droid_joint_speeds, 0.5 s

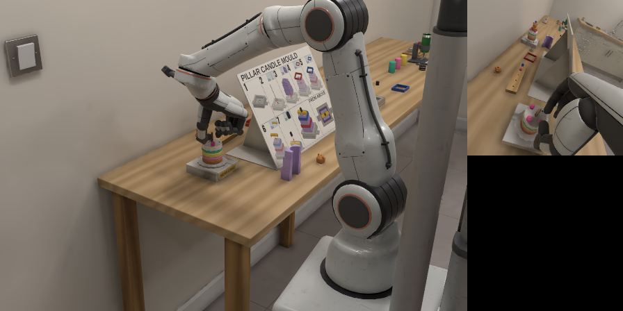R joints 13 13 108 -65 69 102, 575 -262 107, 21 -6 -98, -26 -96 0, 6, tips 24 47 155, 25 87 157, 9 62 105, -14 57 94, -30 55 84. Torso joints 404. Base. Camera -162 971 744, 43 -79 -43, -88 -48 0

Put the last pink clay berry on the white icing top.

[0.00, -0.03, -0.03, 0.01, 0.05, -0.07, 0.96, 0.000, 0.000, 0.000, 0.000, 0.000, 0.000, 0.000, 0.000, 0.000, 0.000, 0.000, 0.000, 0.000, 0.000, 0.000, 0.000, 0.000, 0.000, 0.000]
